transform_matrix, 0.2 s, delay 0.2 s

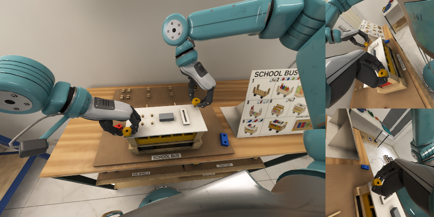R 381 -220 202, -2 -1 -100, -87 -49 3, 19, tips 15 27 124, 24 61 126, 6 62 125. L 337 38 189, 0 -3 -100, -10 99 -3, 20, tips 16 -29 124, 25 -63 125, 7 -63 125. Base. Head -16 50. Camera 151 -22 485, 62 -18 -77, -28 -96 0
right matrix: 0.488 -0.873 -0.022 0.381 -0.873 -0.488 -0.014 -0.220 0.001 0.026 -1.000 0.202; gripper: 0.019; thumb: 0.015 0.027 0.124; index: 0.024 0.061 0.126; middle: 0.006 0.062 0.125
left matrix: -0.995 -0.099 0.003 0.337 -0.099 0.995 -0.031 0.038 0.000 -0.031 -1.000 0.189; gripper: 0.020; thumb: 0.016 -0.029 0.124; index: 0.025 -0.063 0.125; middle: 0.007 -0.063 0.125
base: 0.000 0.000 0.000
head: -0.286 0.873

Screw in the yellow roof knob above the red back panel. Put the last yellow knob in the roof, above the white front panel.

right matrix: 0.488 -0.873 -0.014 0.381 -0.873 -0.488 -0.016 -0.220 0.007 0.020 -1.000 0.193; gripper: 0.004; thumb: 0.017 0.047 0.119; index: 0.022 0.050 0.122; middle: 0.005 0.054 0.121
left gripper: 0.005; thumb: 0.019 -0.046 0.119; index: 0.023 -0.054 0.123; middle: 0.006 -0.054 0.121
head: -0.283 0.872
